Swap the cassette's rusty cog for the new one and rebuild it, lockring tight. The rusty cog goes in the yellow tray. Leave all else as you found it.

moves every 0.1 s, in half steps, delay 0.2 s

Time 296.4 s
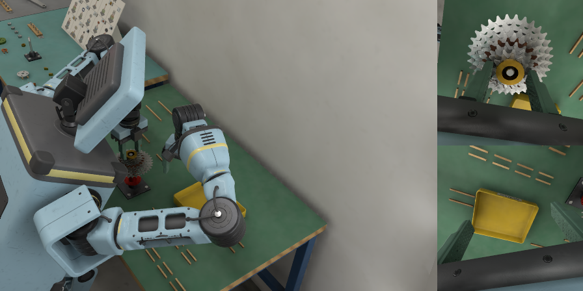C540 R491743496500600500406500534110e516708425 L446760538500600500568500573048e415707608

L501500502500500500478
hold
hold
hold
hold
hold
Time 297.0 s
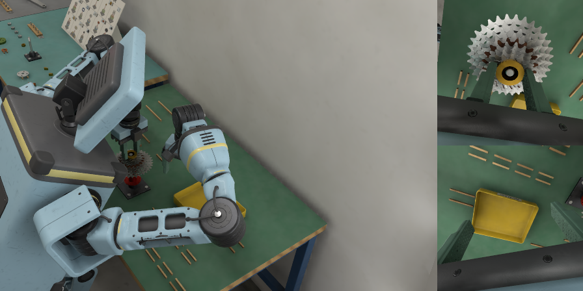C540 R491743496500600500406500534110e516708425 L446760538500600500568500573037e415708608

L500500500501484502500
L501500502501466502500e498486497
L503500500500450500500
L501500502502436499500
L501500502502422499500
L501500502502410499500e490476497
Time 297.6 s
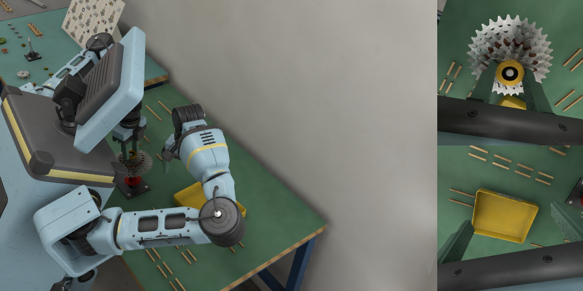C540 R491743495500600500406500534110e516707425 L446760538499600500546500589037e415706608

L501500502503402498500
L501500502503400498500e491472494
L502500503504398499500
L502500503504396499500e493468490
L502500503504396499500
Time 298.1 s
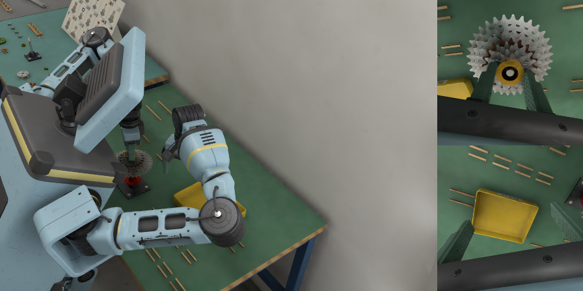C540 R491743496500600500406500534110e516708425 L446760537500600499462501592037e413700607

L501500504504396499500e492466486
L501500504506396501500
L501500504504396502500e498484491
L501500504504398502500e500494497
L501500504503398500500
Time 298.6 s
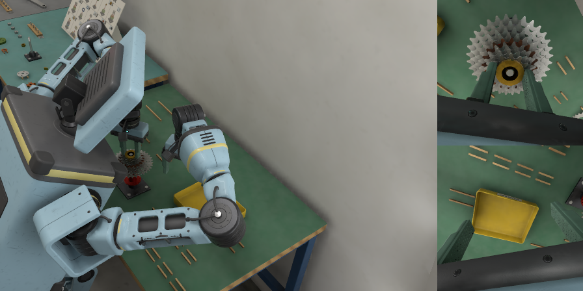C540 R491743495500600500406500534110e516708425 L446760537501600499402501520037e410693605

L499500506503396500500e502502499
L499500506504396502500
L499500506504396502500e503502500
L498500504503396500500
L498500504503396500500e500500500
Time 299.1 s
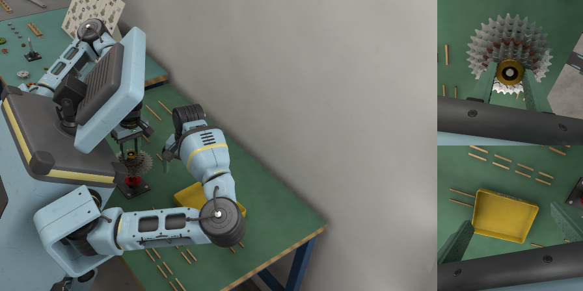C540 R491743495500600500406500534110e516707425 L446760537500600499427500431037e410692604

L498500504503398500500e503504500
L498500504503398500500
L498500504503396500500e501496494
L498500504503396500500
L497500502504398502500e503500498
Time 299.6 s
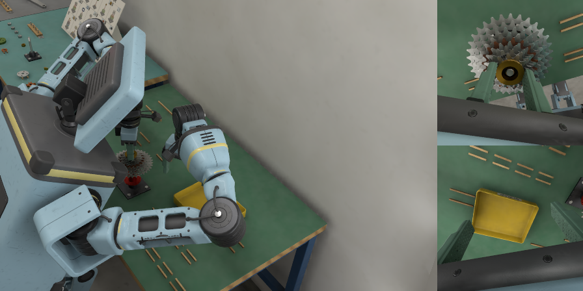C540 R491743496500600500406500534110e516707425 L446760537500600499516499401037e410692604

L497500502504398502500e505502496
L498500501504396502500
L498500501504396502500e502494496
L498500501504404502500
L498500501501440502500e502498496
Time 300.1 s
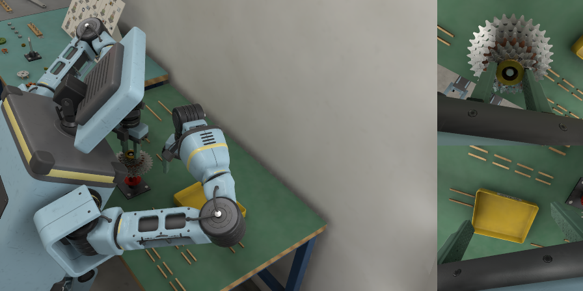C540 R491743496500600500406500534110e516708425 L446760538501600499591499458037e409691604

hold
hold
L500500500501500502500
hold
L500500500501500502510
L500500500501504502509
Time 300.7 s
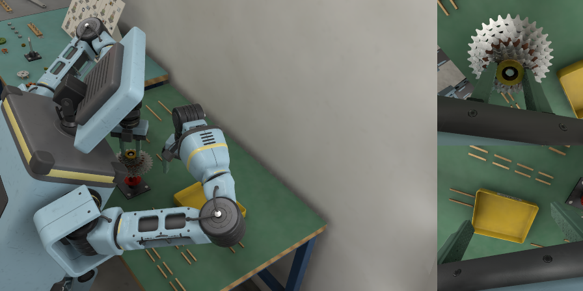C540 R491743496500600500406500534110e516708425 L446760538501600499600499493037e409691604

L500500500501514502500
L500500500500548503500
L500500500498584501500
L500500500498602501500e509524508
L498500501498606501500
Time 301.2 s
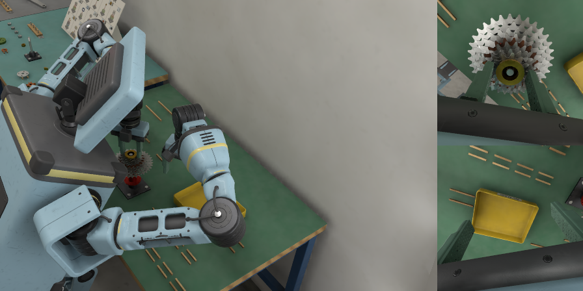C540 R491743496500600500406500534110e516708425 L446760538499600500594501467046e411692604

L500500500498606501500
L500502500498606501500e509528508
L500502500497604500500
L499500498497604500500
L500500500498606501500e510522503
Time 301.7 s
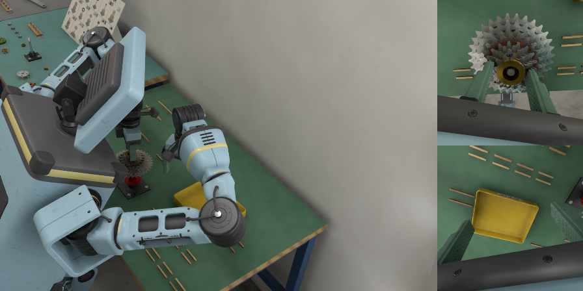C540 R491743496500600500406500534110e516708425 L446760538499600500524500403046e413700606

L500500500498606501500
L500500500498606501500
L500500500498606501500e508522501
L500500500498604501500
L500500500498604501500
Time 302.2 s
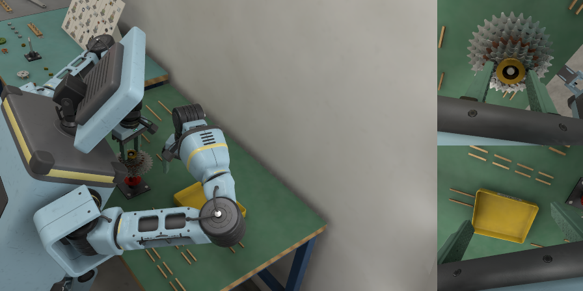C540 R491743496500600500406500534110e516707425 L446760538499600500431500427046e416707608

L500500500497606500500e506520501
L500500500497606500500
L500500500498606501500
L500502500498606501500e509522496
L502500499498606501500
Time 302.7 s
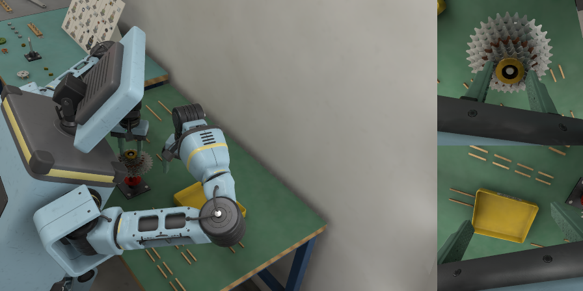C540 R491743496500600500406500534110e516707425 L446760538500600500402500518046e417713608

L500500500498604501500
L500500500498604501500e508520497
L500500500498600501500e502502499
L500500500500568500500e497486500
L500500500500532500480
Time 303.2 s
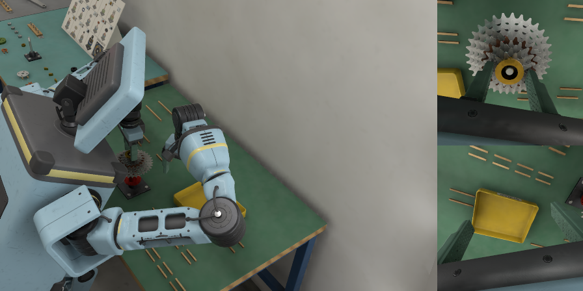C540 R491742496500600500406500534110e516708425 L446760538500600500461500592046e420720608

L499500498500514500500e498490501
L498500501500498500500
L498500501500456500500
L498500501502414499500
L498500501502392499500e491476502
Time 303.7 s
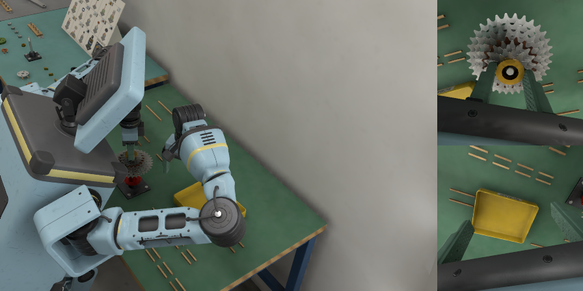C540 R491743496500600500406500534110e516707425 L446760538500600500479500598038e419717608

L498500501503388500500
L498500501503390500500
L498500501503390500500e493474498
L498500501503390500500
L498500501503390500500e490468497
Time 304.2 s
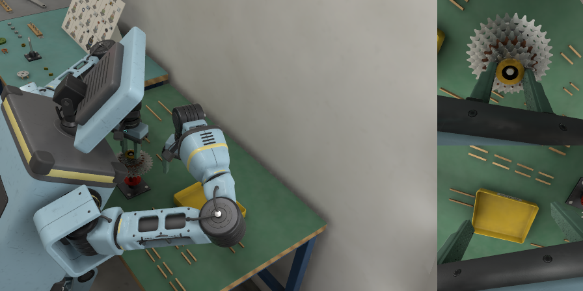C540 R491743496500600500406500534110e516707425 L446760538500600500407500536038e417712608

L498500501503390500500
L498500501503388500500
L500500503502390499500
L500500503502390499500e489474496
L500500503504390499500
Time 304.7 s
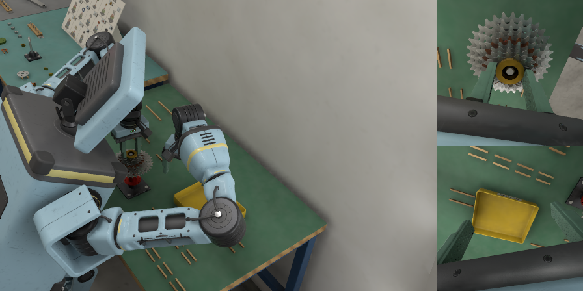C540 R491743496500600500406500534110e516707425 L446760538499600500422499437038e415705607

L500500503504388499500
L500500503504388499500e490466490
L500500503504390499500
L500500503506390501500
L500500503506390501500e494464485
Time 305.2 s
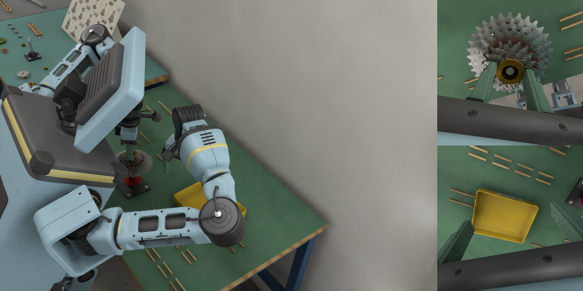C540 R491743496500600500406500534110e516708425 L446760537499600498515498401038e412698606

L500500503506390501500
L501500504506390501500
L501500504504390502500e491464482
L501500504504396502500
L501500504504436502500
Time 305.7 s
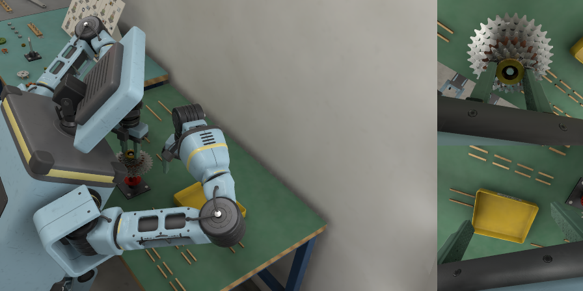C540 R491743495500600500406500534110e516707425 L446760537501600498593499463038e409690604

hold
L501500504502496503500
hold
hold
L501500502500500500500
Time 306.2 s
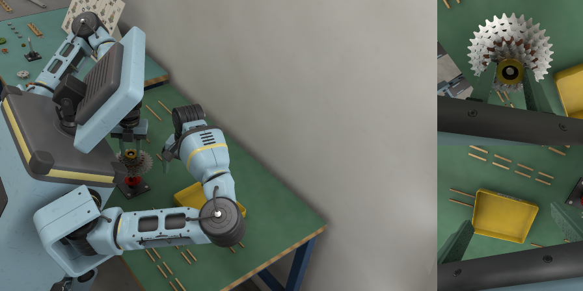C540 R491743495500600500406500534110e516707425 L446760537501600499600499502038e407685601

hold
hold
hold
L500500500500500500500
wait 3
L500500500500502500510
L500500503501506502508
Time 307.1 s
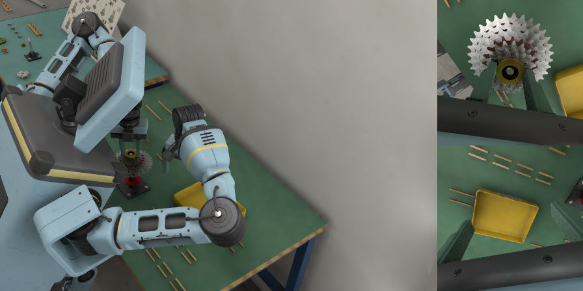C540 R491743496500600500406500534110e516707425 L446760537501600499600499502038e407685601

L500500503502516503500e510522510
L500500500501550502500
L500502500498586501500
L500500500498604501500
L500500500498606501500
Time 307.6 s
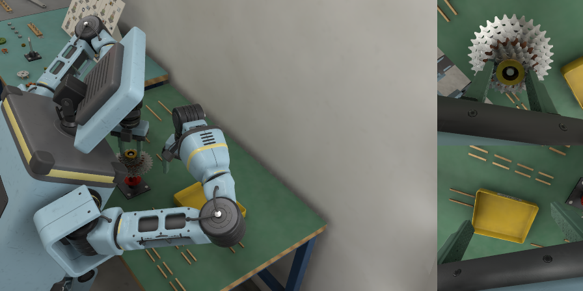C540 R491743496500600500406500534110e516708425 L446760538500600500597500475046e409689603

L500500500498606501500
L500502500498606501500e509524508
L500502500498606501500
L500500500498608501500
L500500500497608500500e508528507
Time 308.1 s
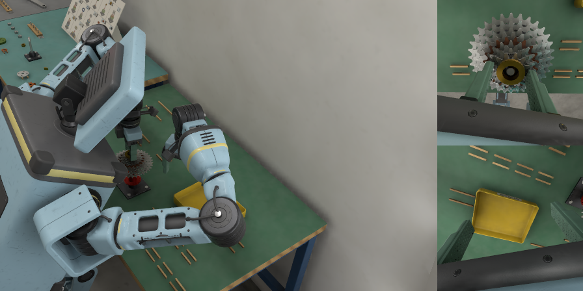C540 R491743496500600500406500534110e516707425 L446760538499600500531500405046e412698606

L500500500497606500500
L498500501498606501500
L499500498498606501500e507518502
L500500500498606501500e501504502
L500500500498608501500
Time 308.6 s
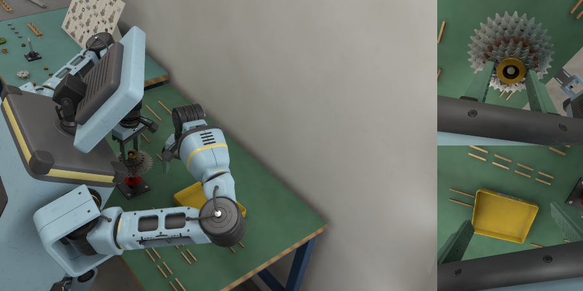C540 R491743496500600500406500534110e516707425 L446760538499600500436500423046e415705608

L500500500498608501500e507520502
L500500500498606501500
L500500500498606501500
L502500499498606501500e507520502
L500500500498608501500
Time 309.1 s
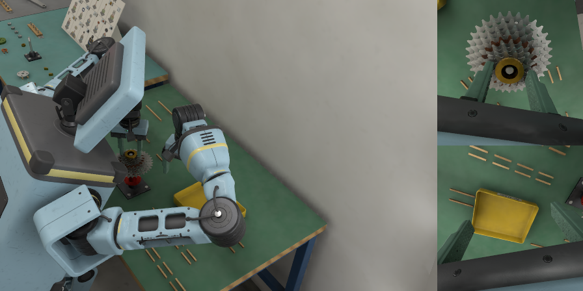C540 R491743496500600500406500534110e516707425 L446760538499600501401499513046e417710608

L499500498498608501500
L500500500498606501500e507522500
L500500500498600501500
L500500500498568501500
L500500500500532500480
